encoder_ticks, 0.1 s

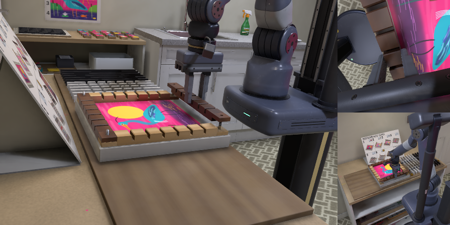R joints -22 25 110 0 45 -71, 377 130 87, -1 0 -100, 100 6 -1, 29. Torso joints 534. Base. Camera 740 858 329, -35 -87 -34, -94 34 9
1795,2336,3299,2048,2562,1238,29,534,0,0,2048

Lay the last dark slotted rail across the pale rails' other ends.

1794,2339,3307,2045,2544,1242,0,534,0,0,2048
